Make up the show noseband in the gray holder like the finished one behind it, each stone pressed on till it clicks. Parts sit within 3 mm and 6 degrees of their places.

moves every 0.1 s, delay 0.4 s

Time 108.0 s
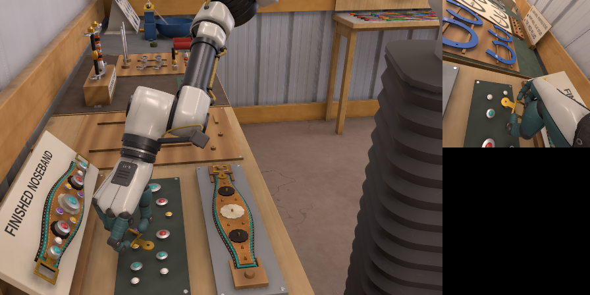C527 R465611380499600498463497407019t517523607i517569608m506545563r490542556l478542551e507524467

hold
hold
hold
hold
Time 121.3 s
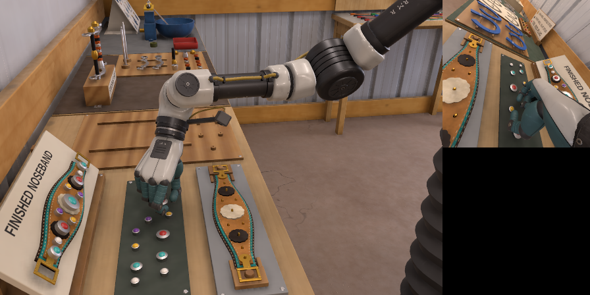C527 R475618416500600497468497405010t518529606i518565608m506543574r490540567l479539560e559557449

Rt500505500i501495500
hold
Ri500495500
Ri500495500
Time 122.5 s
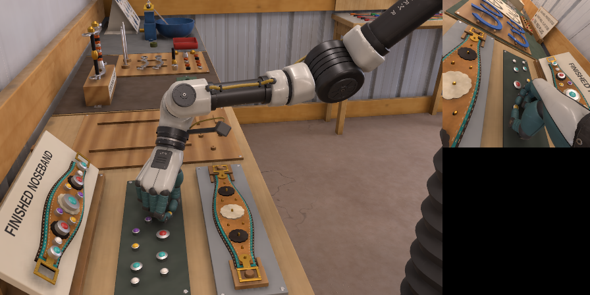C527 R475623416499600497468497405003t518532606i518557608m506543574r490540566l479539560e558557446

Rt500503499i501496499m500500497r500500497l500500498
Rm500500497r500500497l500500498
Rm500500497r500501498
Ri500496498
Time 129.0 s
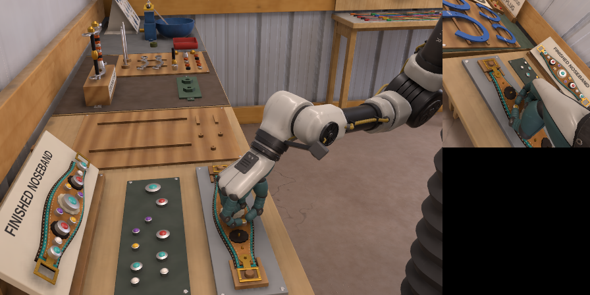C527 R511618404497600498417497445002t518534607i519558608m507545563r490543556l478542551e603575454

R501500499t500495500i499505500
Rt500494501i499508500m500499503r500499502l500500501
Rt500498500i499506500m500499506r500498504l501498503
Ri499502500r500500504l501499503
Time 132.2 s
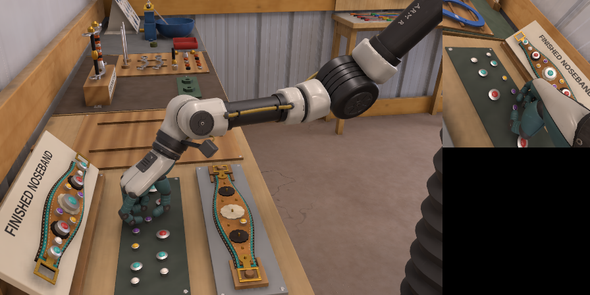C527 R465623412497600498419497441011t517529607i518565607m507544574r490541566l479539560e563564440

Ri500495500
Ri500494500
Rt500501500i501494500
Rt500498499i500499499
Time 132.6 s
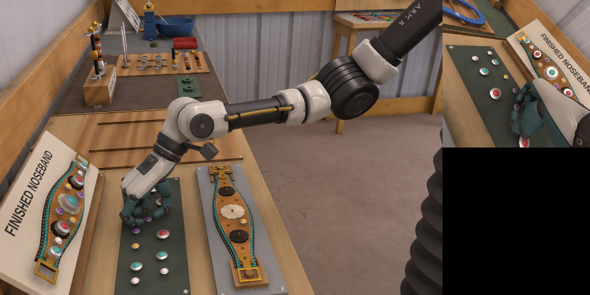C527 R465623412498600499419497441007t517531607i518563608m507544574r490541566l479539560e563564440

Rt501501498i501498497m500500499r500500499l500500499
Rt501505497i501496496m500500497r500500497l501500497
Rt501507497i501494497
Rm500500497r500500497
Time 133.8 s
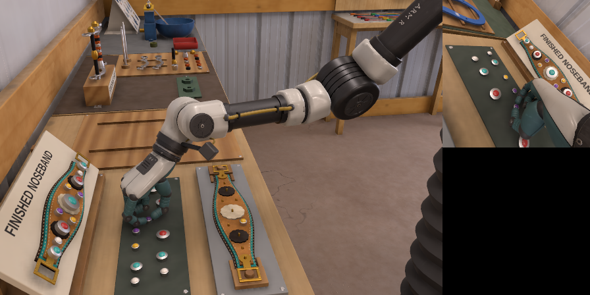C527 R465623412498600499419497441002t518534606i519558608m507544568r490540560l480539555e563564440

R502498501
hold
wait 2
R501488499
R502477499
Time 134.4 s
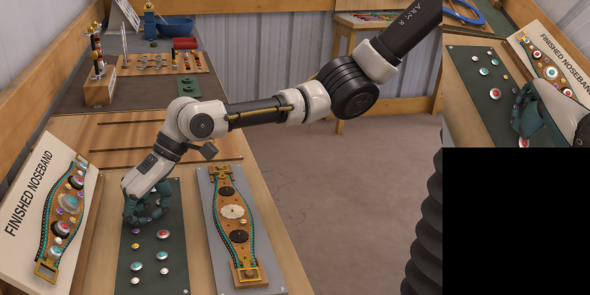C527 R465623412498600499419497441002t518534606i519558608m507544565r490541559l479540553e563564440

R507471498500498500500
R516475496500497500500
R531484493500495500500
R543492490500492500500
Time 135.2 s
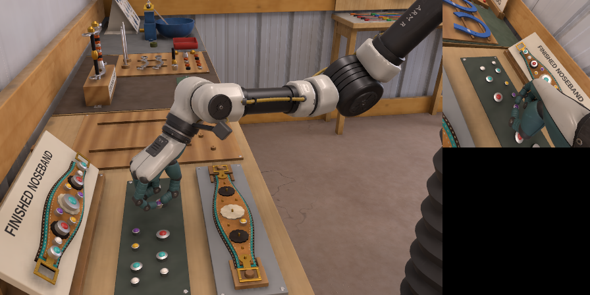C527 R473613411497600499422497437002t518534606i519558608m507544565r490541559l479540553e568565447

R542499489500492499500r499501498
R530499492500495500500t501507496i502492495m500500499l500500499
R517499495500497500500t500506497i501493496l500500499
Rt500503498i501496497
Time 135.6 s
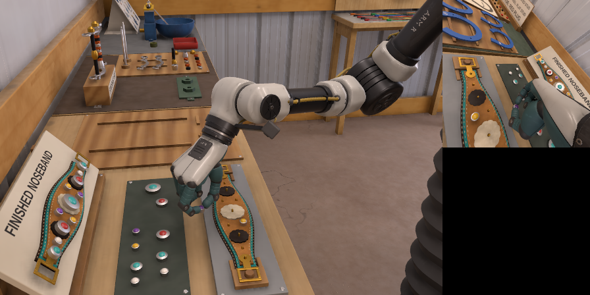C527 R494613406497600498432497427003t518534606i518558608m507545564r490542557l479541552e582568457

Rt500502499i500496498r500500501
Ri501496498m500500501l501499501
Rm500500502
Rr500500501
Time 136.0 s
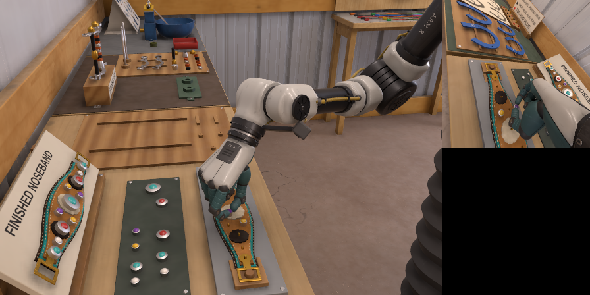C527 R505613403497600498437497423003t518534606i518558608m507545563r490543556l478542551e590570460

hold
hold
hold
hold
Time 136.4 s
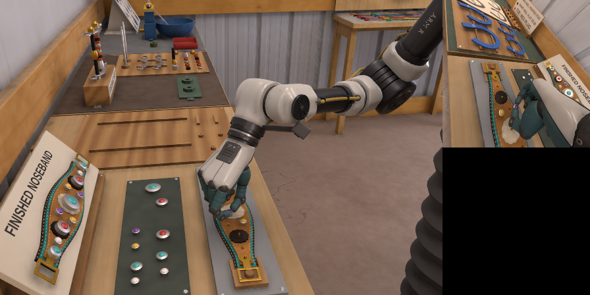C527 R504613404498600498437497423003t518533607i519558608m507545565r490543557l478541552e590570461

hold
R500506498
R500512498
R500514498
R500510499
R501505499
hold
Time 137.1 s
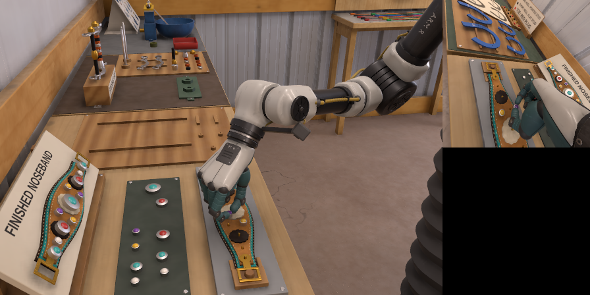C527 R504614403498600498437497423003t518533607i519558608m507545565r490543557l478541552e590570460

hold
Rt500503498
hold
R501502499t501506497i501493496l500500501
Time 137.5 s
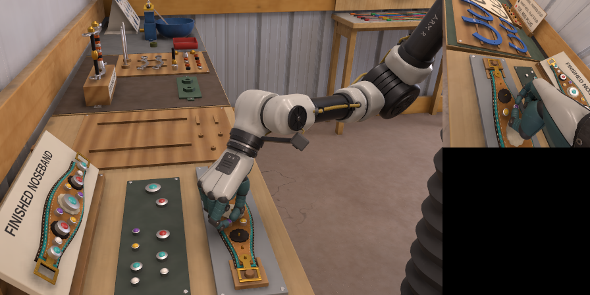C527 R504618403498600498437497423003t518533606i519558608m507545565r490543557l478541552e591571458

R501505499t501509495i502490494
R500509499t501510495i502488493m500500499r500500499l500501500
R500512499t502513494i503486492l500501499
R501513499500500499500t502515492i503484491m500500498
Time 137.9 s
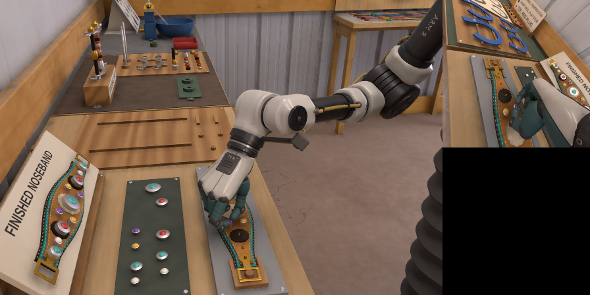C527 R504618403498600498437497423003t518534606i519558608m507545565r490543557l478541552e591571458

Rt502517491i504482489r500501499
R501508499t502519490i504480488
R501501499t503521488i505479486
R501498499
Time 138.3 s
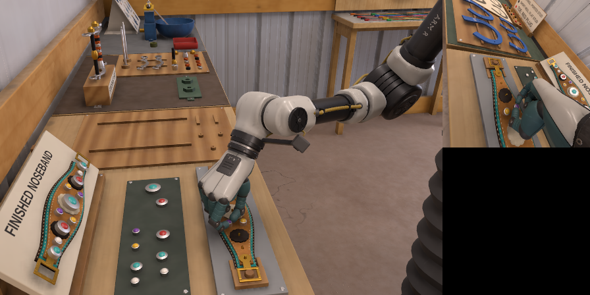C527 R504619403496600498437496422003t518534605i518558607m507545564r490542557l478542552e591571457

R501498499l500500499
Ri505479485
hold
Rt503520488i505480486r500500499
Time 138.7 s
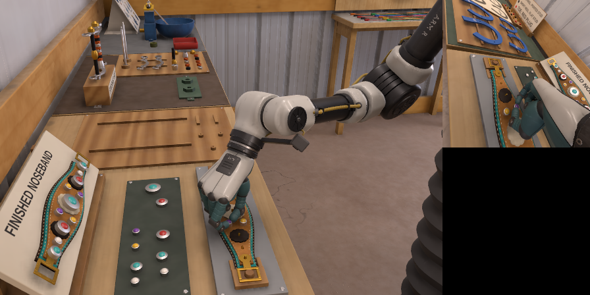C527 R504619403498600498437497423002t518534606i518558608m507545563r490543556l478542551e591571457

Rt502514492i503486491
Rt500505498i501495498
Rt500499500i500501500r500500501
Rt500496500i499503500
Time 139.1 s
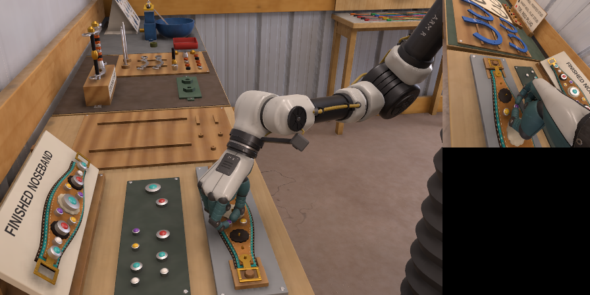C527 R504618403498600498437497422002t518534606i518558608m507545563r490543556l478542550e591571458

Rt500494500i499505500
Rt500496500
Rt500499500i500504500m500499503r500499502l501499502
Ri500502499m500499506r500498506l501497503
R500497499r500499504l501499504
R500490499m500500506r500497504l501498504
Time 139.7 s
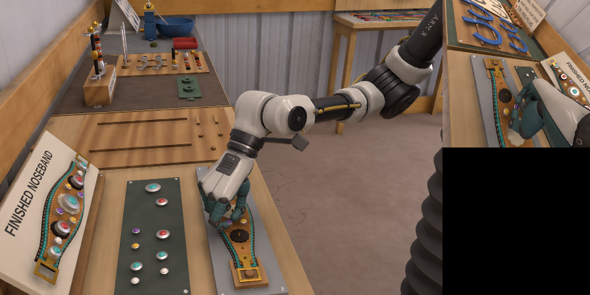C527 R504618403498600498437497423007t517531606i518561608m507545563r490543556l478542550e591571458

R498483499500501500500m499500506r500498504l501500505
R486484499500504500500
R471489499500507500500t500499500i500501500l500500503
R458494499500511500500m500500501r500501501
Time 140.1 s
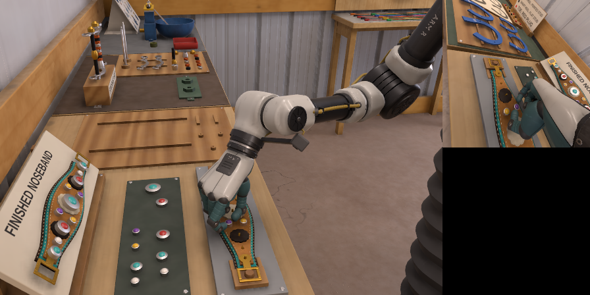C527 R504618403498600498437497423009t518530606i518564608m507544568r490542561l478540554e591571458

R451497499500513500500r500501501
R447499499500515500500
R448500499500515500500r500500501
R449501500501515501500
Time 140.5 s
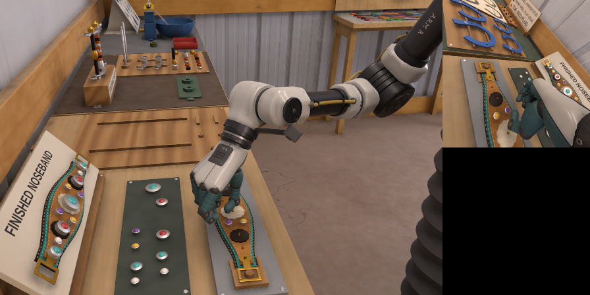C527 R499613403498600498433497426009t518529606i518565608m506544573r490539565l479539558e587570457

R451503500501513501500
R460504499501510501500
R472503499500507501500
R486501500500504501500
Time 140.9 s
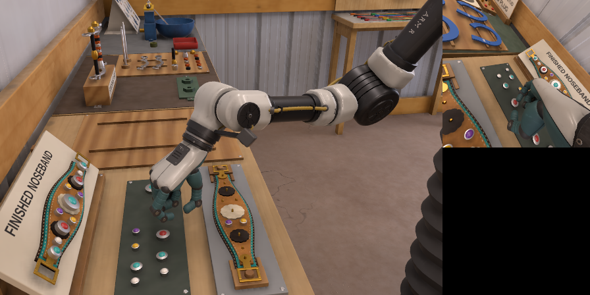C527 R476613403499600498419497442011t518529606i518565608m506543574r490540566l479539559e571568441

R496499500500502501500
R501499500
hold
hold
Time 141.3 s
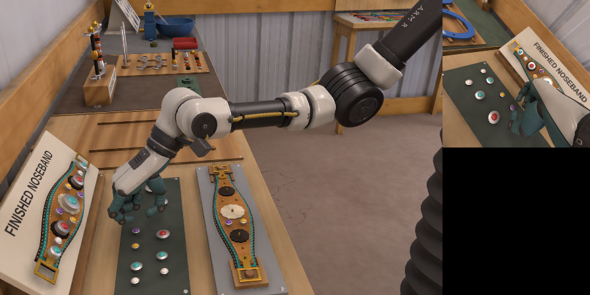C527 R462615403498600498413498452011t518529606i518565608m506544574r490540566l479539559e562564432

R501506499
R501514499
R502517499
R502514500
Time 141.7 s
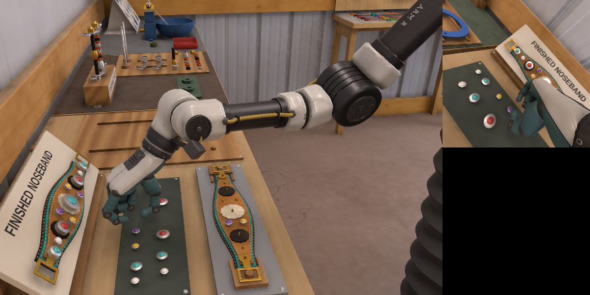C527 R461616403497600498412497453011t518529606i518565608m506544574r490540566l479539559e561563432

R502507500
hold
R501498500
Rt500505500i500495500
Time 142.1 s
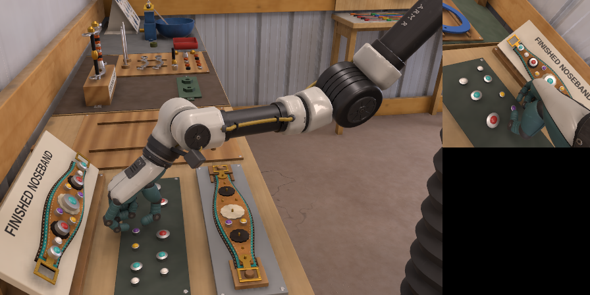C527 R461621403498600498412497453011t518529606i518565608m506544574r490540566l479539559e561563430

hold
Ri500495500
Ri501495500
Rt500501500i501495500
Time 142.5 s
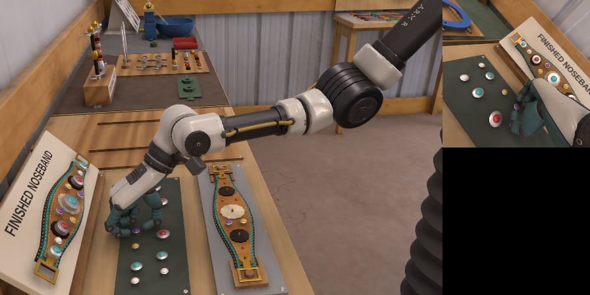C527 R461623403497600498412497453010t518529606i518565608m506544574r490540566l479539559e561564429

Rt500501500i501495500
Rt500499499i500499499
Rt500502498i500497497m500500499r500500498l500500499
Rm500500497r500500497l500501498
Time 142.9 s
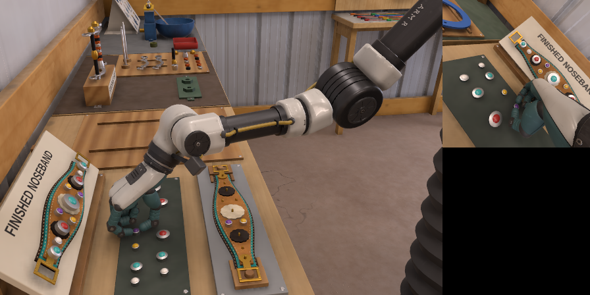C527 R461623403497600498412497453002t518533606i519559608m506543574r490540566l479539559e561563429

Rt501505499i501496499l501500497
Ri501495498m500500497r500500497l501501497
Rt501503499i501496499m500500497r500500497
Rt500503499m500500497r500500497l500500498
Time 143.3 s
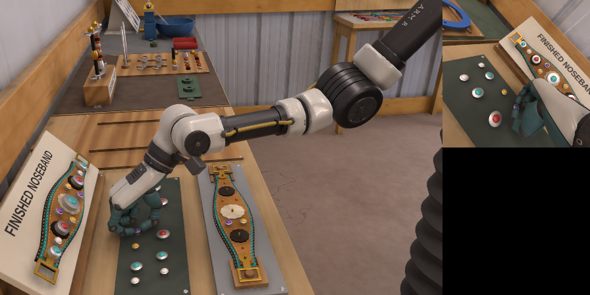C527 R461623403497600498412497453002t517533606i518558608m506544573r490540565l479539559e561563429

Rm500500497r500501497l500500498
Ri500496498m500500497
hold
R501493499m500501498r499501499l500501499
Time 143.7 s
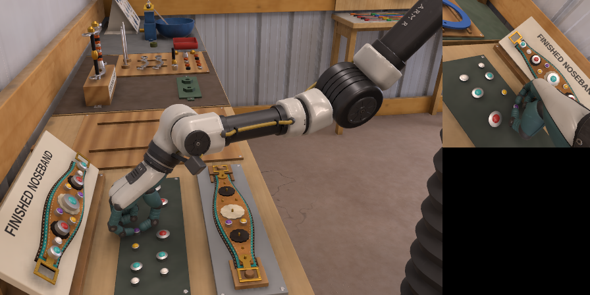C527 R461623403497600498412497453002t518534606i519558608m506544569r490540561l479540555e561563429

R501483500
R504474501
R510472504
R523478509500501500500
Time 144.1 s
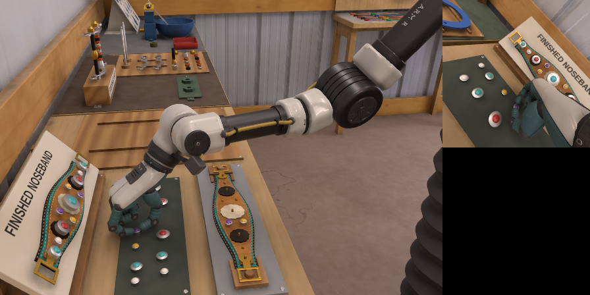C527 R461622403498600498412497453002t518533607i518558608m506544566r490541559l479540553e561563430

R536488515t501503498r500501499
R547495520500501500500t501504497i501495497m500500499l500500499
R552498521500501500500t500505497i501494497r500501498
R552499522500502500500t500506497m500500498l500501499
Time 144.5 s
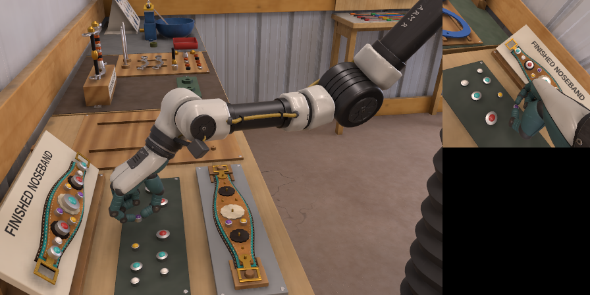C527 R463614404497600498412497453003t518533607i518558608m506545565r490541559l478541553e563564433

R552499522t500507497i501493496l500501499
R551499521500501499500i502492495r500501499
R551499521500501499500t501507496
R545499519500502499500t501508496i502491496
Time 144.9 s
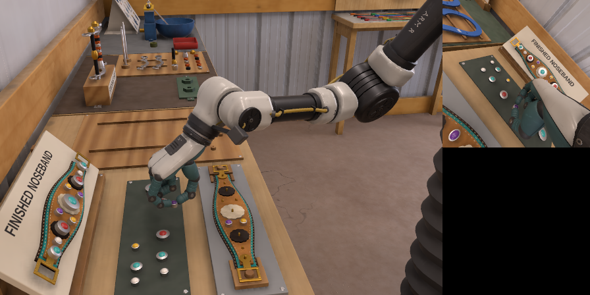C527 R483612413496600499411496455002t518534606i518558608m506545564r490542557l478541552e581569454

R535499514
R522499508
R510499503t500506497i500494496
R502499500t500504498i500496497
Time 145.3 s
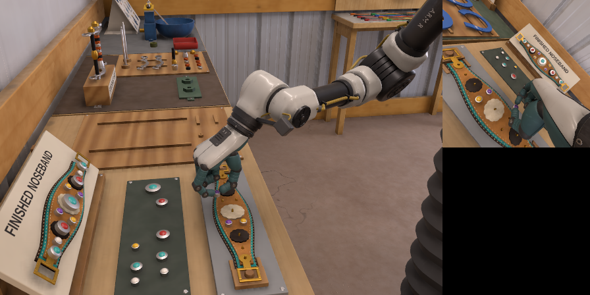C527 R501612421497600499410497457002t518534606i519558608m506545563r490543556l478542551e592565469

Rm500500501r500499501
Rl501499501
Rm500500502
hold
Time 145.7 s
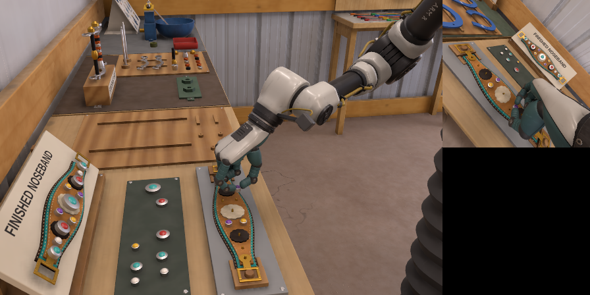C527 R509612424497600499409497458002t518533607i518557609m506545563r490543556l478542551e599559480

hold
R499499498
hold
hold
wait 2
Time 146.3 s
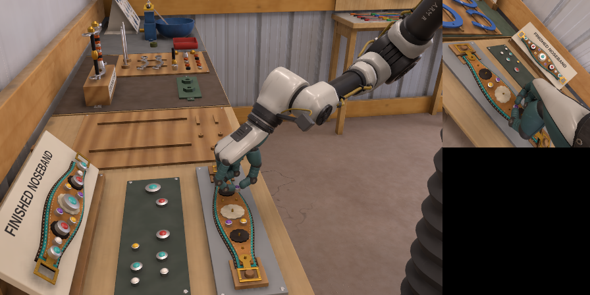C527 R509612424497600499409497458002t518534607i518558608m506545565r490542557l478541552e599559480

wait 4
R500506499
R500512499
R500514499
R500510499
R500505499
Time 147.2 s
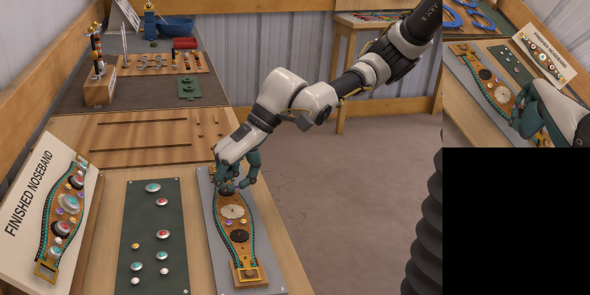C527 R508613424497600499409497458002t518534607i518558608m506545565r490542557l478541552e599560479

hold
Ri501495498r500500501
hold
hold
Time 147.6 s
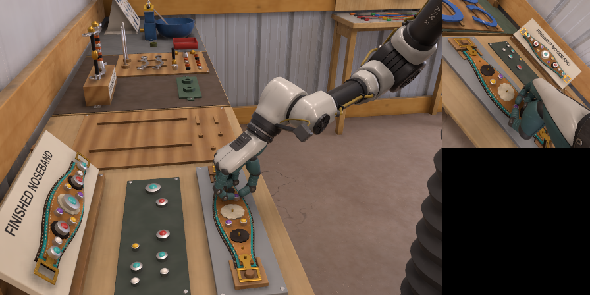C527 R508618424497600499409497458002t518534606i518558608m506545565r490542557l478541552e600562476

R500504499t500507497i501492496m500500501l500500501
R500508499t501513493i502487492
R501511499t502519489i504482488m500500499r500500499l501500500
R501514499t502521488i503480487l501500499
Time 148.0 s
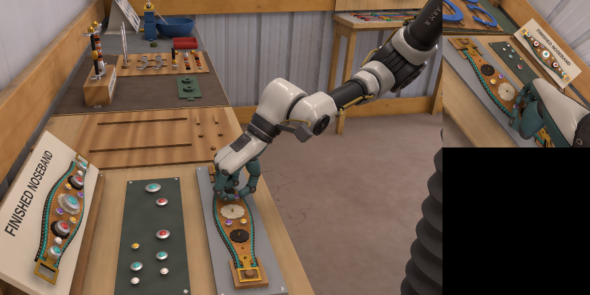C527 R508618424497600499409497458002t518534606i519558608m506545565r490542558l478541552e601563476

Rt503522488i501478485m500500498r500501498l500501498
hold
R499505501m500500499
R499499501
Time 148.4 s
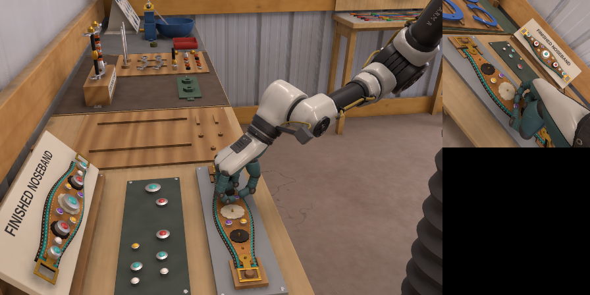C527 R509619424496600498410496458002t516534605i521558608m506545565r490542558l478541553e601563475

R499498501
hold
hold
Rt504517490i504482488
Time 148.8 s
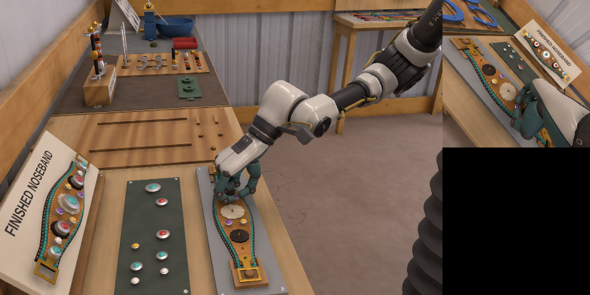C527 R509618424497600498410496458002t515534605i519558609m506545563r490543556l478542551e601564474

Rt501506497i501493496
Rt500499500i500501500
Rt499496500i500503500
Rt500494500i500505500
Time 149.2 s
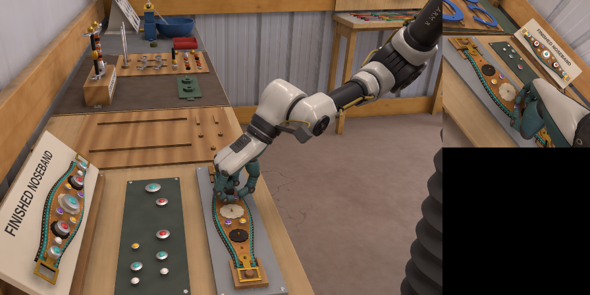C527 R508618424497600499409497458002t515534606i518558610m506545563r490543556l478542551e601563475

Ri500508499m500499505r500499502l501498502
Rt502499500i500505498m500500506r500498506l500499503
Ri499502499m500500506r500499505l501498505
R500497498m500500506r500499503l500499503
